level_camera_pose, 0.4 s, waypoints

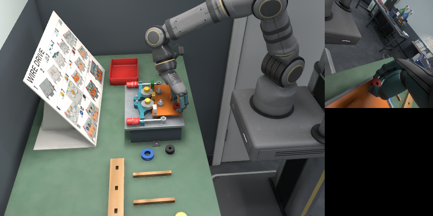R 47 656 769, -1 100 2, 49 2 -87, 17, tips 14 25 104, 20 54 104, 5 56 105. Base. Camera 1583, 0 66 76, 100 0 0
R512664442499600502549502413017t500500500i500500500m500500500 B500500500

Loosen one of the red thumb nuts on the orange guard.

R511664442500600499595500468003t497518493i499493498m501491497
